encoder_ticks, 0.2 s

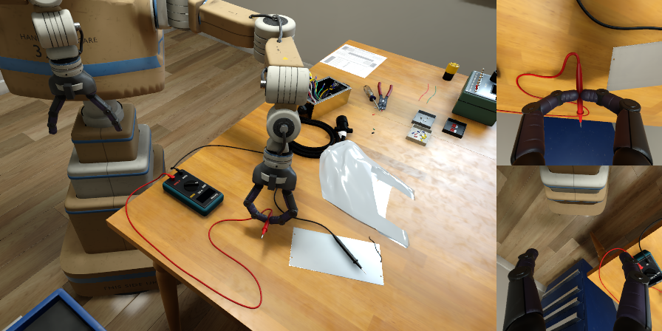R joints 117 -15 -89 93 -84 23 109, 283 29 142, 0 0 -100, 0 100 0, 126, tips 0 -74 146, 0 74 147. L joints 96 47 -94 61 -71 3 -10, 545 432 50, 29 -9 -95, 42 91 4, 2, tips 0 10 130, 0 -9 130. Torso joints 380. Camera 993 266 647, -72 18 -67, 17 98 7
3384,1881,1038,3104,1096,2305,3288,126,0,-74,146,0,74,147,3140,2581,973,2744,1244,2085,1931,2,0,10,130,0,-9,130,380

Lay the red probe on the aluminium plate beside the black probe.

3384,1881,1038,3104,1096,2305,3288,126,0,-74,146,0,74,147,3112,2615,1015,2788,1265,2000,2106,0,0,4,127,0,1,124,380
